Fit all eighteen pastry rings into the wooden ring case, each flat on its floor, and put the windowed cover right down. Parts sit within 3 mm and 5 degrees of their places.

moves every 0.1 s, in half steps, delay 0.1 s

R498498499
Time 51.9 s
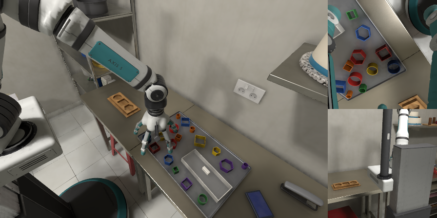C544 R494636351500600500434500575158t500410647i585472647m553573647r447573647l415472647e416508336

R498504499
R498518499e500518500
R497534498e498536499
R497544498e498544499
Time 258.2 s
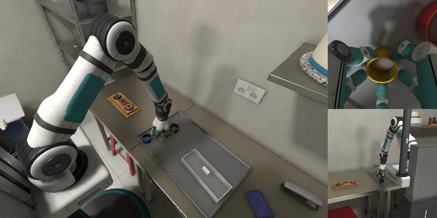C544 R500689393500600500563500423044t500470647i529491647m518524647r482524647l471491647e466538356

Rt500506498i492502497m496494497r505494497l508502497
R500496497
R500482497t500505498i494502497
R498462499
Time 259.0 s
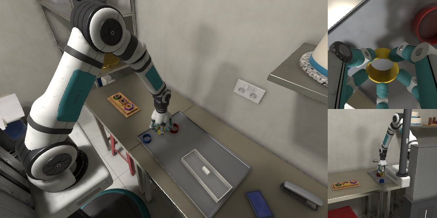C544 R496673397500600500570500429041t500471646i527491646m517523646r483524646l473491646e457528350

R436460562499468502500
R429480571499468502500
R426494575500468500500
R427496573502468501500
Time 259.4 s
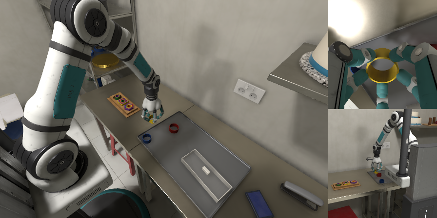C544 R482667413501600499585499448041t500471646i527491646m517523646r483524646l473491646e449527355

R426498572502468501500
R426498572502468501500
R425498573502468501500
R426498572502470501500
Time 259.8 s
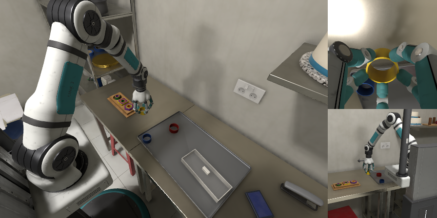C544 R466667429500600500595500470041t500471646i527491646m517523646r483524646l473491646e442530362

R426498572502470501500
R426498572502468501500m496495498r503494497
R425498573502468501500
R425498573502470501500
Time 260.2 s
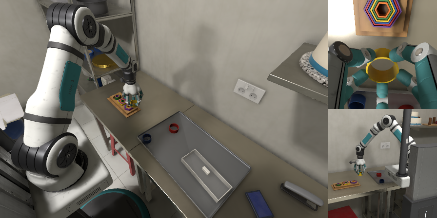C544 R449667445500600500600500493041t500471646i527491646m517523646r483523646l473491646e434536371

R427498573500470500500
R427498573500468500500
R426496572502468501500
R426498572502468501500
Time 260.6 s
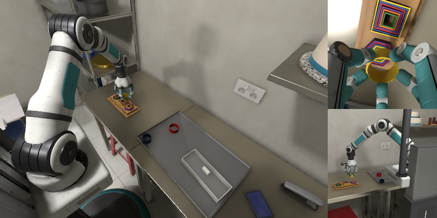C544 R433667462500600499599500516041t500471646i527491646m517523646r483523646l473491646e427545379

R426504572502468501500
R430514570502470501500
R440534560502472501500
R452552547502476501500
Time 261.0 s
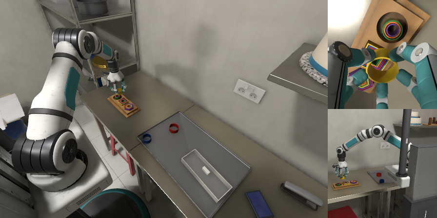C544 R418671477500600499592500538041t500471646i527491646m517523646r483523646l473491646e420559387

R472552524502486501500
R488540509
R497520500
Rr504495498l506503497
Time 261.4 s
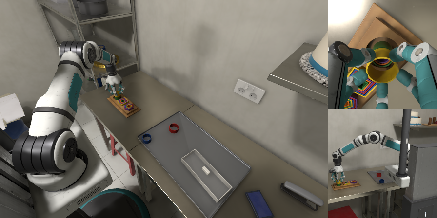C544 R415680481500600499590501544041t500471646i527491646m517523646r483523646l473491646e418568391

hold
hold
hold
R498500499
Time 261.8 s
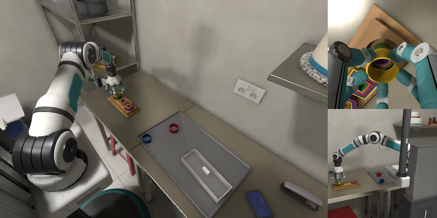C544 R414680481500600500590500544042t500471646i527491646m517523646r483524646l472491646e418568391

hold
R500502497
R500502497
R500506497
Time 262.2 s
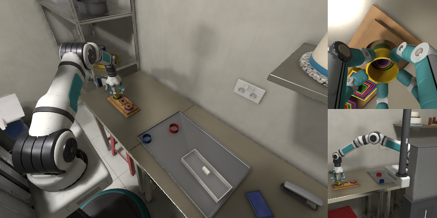C544 R414681481500600500590500544042t500471646i527491646m517523646r483524646l472491646e418569391

R500508497
R500508497
R500508497
R500508497
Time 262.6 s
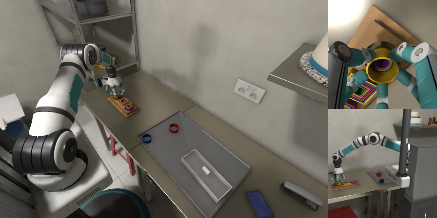C544 R414684481500600500590501544042t500471646i527491646m517523646r483524646l472491646e418570392

R500506497
R500506497
R500508497
R500508497i495503498m496494497l507502497
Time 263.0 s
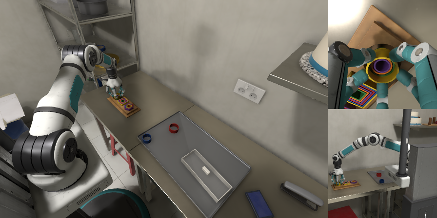C544 R414686481500600500590500544042t500471646i527491646m517523646r483524646l472491646e418572392

R500508497
R500508497
R500506497
R500502497
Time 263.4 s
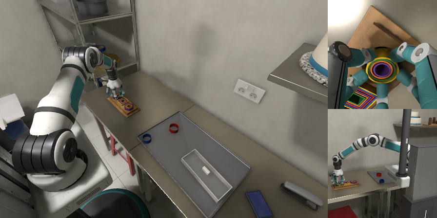C544 R414688481500600500590501544041t500471646i528492646m517523646r483524646l473491646e418573393

R500500497
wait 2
Rt500503499i496501499m497496498r503496498l505501498
Rt500501500i499500500m499499500r501498500l502500500
Rt500499500i501500500m500501500r500501500l499500500
hold
Rt500499500m501501500r499501500
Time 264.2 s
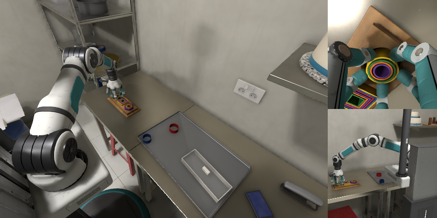C544 R414688481500600500590500544045t500470646i529491646m518525646r482525646l471491646e418574393

Rt500499500i501500500r499501500l499500500
Rt500497500i503499500m502502500r498503500l497499500
Rt500493500i507498500m504505500r496505500l493498500
Ri506498500l494498500
Ri504498500m503505500r497504500
Rr498503500
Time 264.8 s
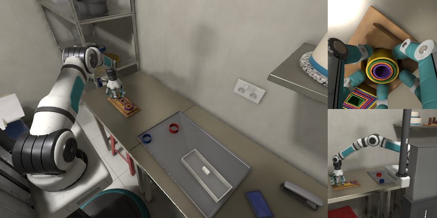C544 R414688481500600500590500544056t500463647i535489646m521529646r479529646l465489646e418574393

Rt500499500i501499500m501501500
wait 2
R500494497
R500480497
R501460496
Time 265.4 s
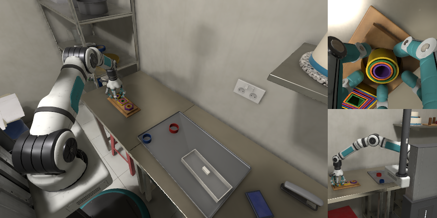C544 R414688481500600500590500544060t500462647i536488646m522530646r478531646l465489646e418573393

R507434488
R516418475
R530420453
R545438431
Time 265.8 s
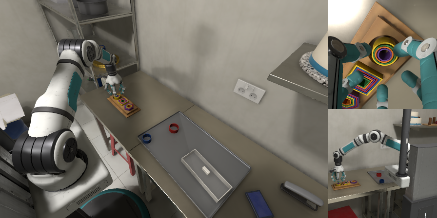C544 R416674478500600500590500544060t500462647i536488646m522530646r478531646l465489646e420558387

R554462418
R561482413
R562494411
R561498409
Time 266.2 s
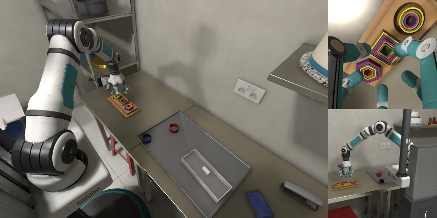C544 R428667461499600501590500544060t500462647i536488646m522530646r478531646l465489646e426542377

R561498409
R561498409
R561498409
R561498409
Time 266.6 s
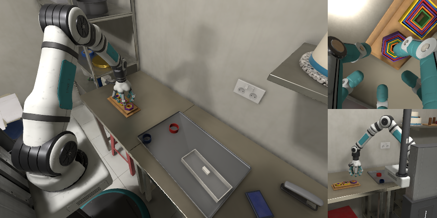C544 R442667441499600500590501544060t500462647i536488646m522530646r478531646l465489646e432532367

R561496409
R561496409
R560498410
R562498411
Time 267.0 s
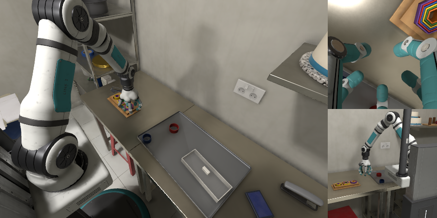C544 R455667422499600500590501544060t500462647i536488646m522530646r477531646l465489646e438525357

R563498410
R561500409
R560510410
R557524415
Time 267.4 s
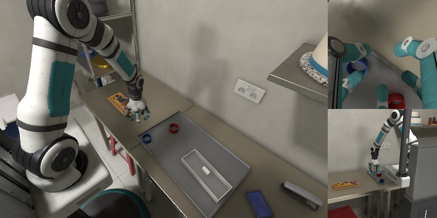C544 R469667403499600501590501544060t500462647i536488646m522530646r477531646l465489646e444521348

R546546432
R533564450
R517560470500500497500
R508544486
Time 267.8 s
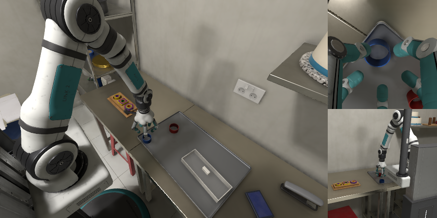C544 R478678390499600500590501544060t500462647i536488646m522530646r477531646l465489646e452526351

R502522494
hold
R500498497
hold
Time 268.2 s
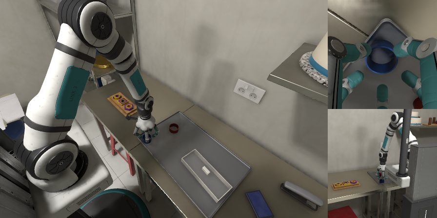C544 R478683389500600500590500544060t500462647i536488646m522530646r477531646l465489646e453528353

R500500497
R500510497
R500522497
R500528497
R500524497
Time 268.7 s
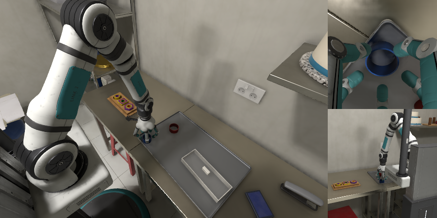C544 R478686389500600500590500544060t500462647i536488646m522530646r477531646l465489646e455531356

R500514497
hold
hold
hold
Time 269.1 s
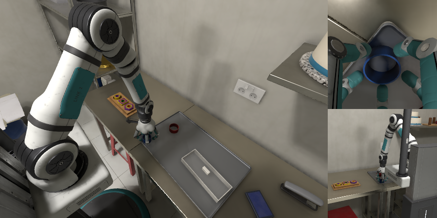C544 R478689389500600500590500544060t500462647i536488646m522530646r477531646l465489646e456532357

Rt500503500i497501500m498498500r501498500l503501500
Rt500505500i496501500m498497500r502497500l504501500
Rt500505500i496501500m498497500l504501500
Rt500504500i496501500m498497500r502497500l504501500
Rm498497500r502497500
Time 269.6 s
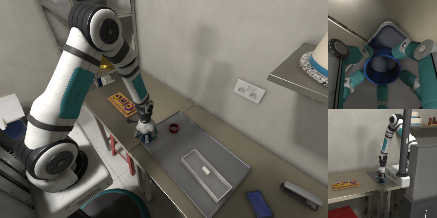C544 R478689389500600500590500544051t500467647i532490647m520527646r480528646l469490647e456532357

Ri499500500m499499500r500499500l501500500
Rt500504498i494502498m497495498r503496498l506502498
Rt500505498i493502497m496494497r504495498l507502497
R500490497t500505498
R500472497
R498448503
R492424511
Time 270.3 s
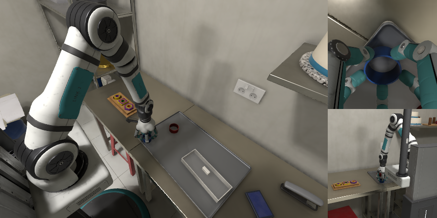C544 R478685389500600500590500544049t500468646i531490646m519527646r480527646l469490646e453528353

R480416527
R464426548
R451448568
R443472579
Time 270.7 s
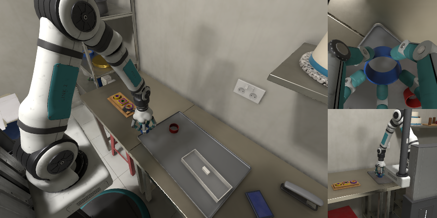C544 R472669397501600500590499544049t500468646i531490646m519527646r480527646l469490646e444521348

R439488584
R441496585
R441498585
R439498584
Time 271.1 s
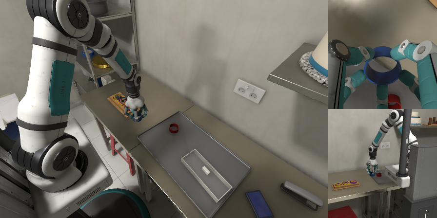C544 R459667416501600500590500544049t500468646i531490646m519527646r480527646l469490646e438525357

R438498586
R438498586
R439498584
R439498584
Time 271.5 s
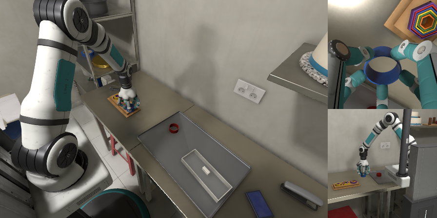C544 R446667435501600500590500544049t500468646i531490646m519527646r480527646l469490646e432532367

R439498584502502501500
R439498584
R439498587502500501500
R438498586
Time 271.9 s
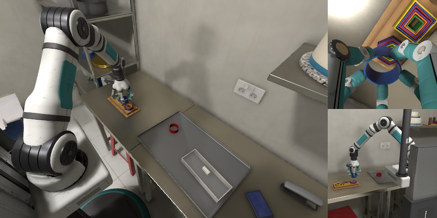C544 R433667454500600500590500543049t500468646i531490646m519527646r480527646l469490646e426541376

R439500584
R440506583
R445522576
R453544565
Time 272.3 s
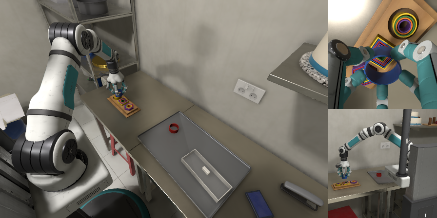C544 R420669473500600499590500543049t500468646i531490646m519527646r480527646l469490646e420556386

R469554544
R484550521
R495532504
hold
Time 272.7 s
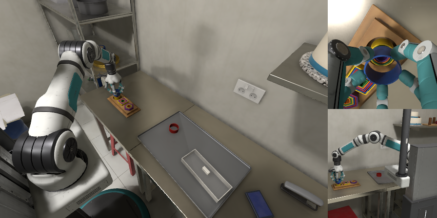C544 R414680482500600499590500543049t500468646i530490646m519527646r480527646l469490646e418569391

hold
hold
hold
R501498496
R502498494
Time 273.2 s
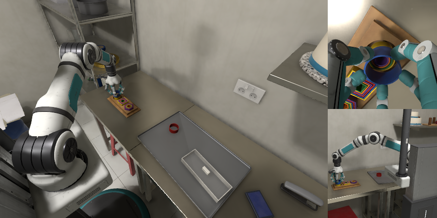C544 R414680482500600500590500543049t500468646i530490646m519527646r480527646l469490646e418569391

R502500494
R501500496
R500504497
R500506497
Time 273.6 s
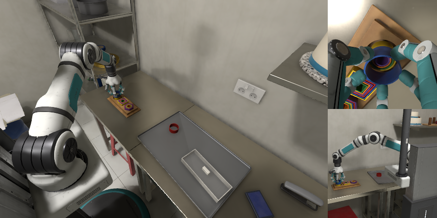C544 R414681481500600500590500543049t500468646i530490646m519527646r480527646l469490646e418569391

R500508497
R501506496
R499508494
R501508496
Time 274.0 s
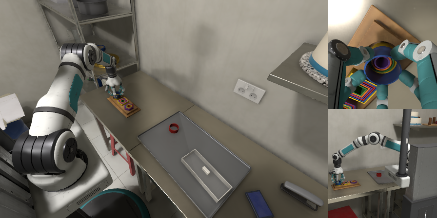C544 R414683481500600500590500543049t500468646i530490646m519527646r480527646l469490646e418570392

R500508497
R500506497
R500508497
R500508497
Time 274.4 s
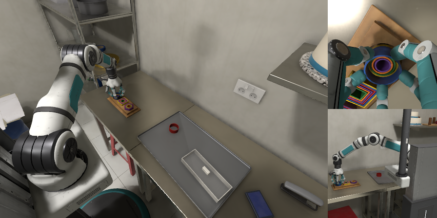C544 R414685481500600500590500543049t500468646i530490646m519527646r480527646l469490646e418571392

R500508497
R500508497
R500506497
R500504497
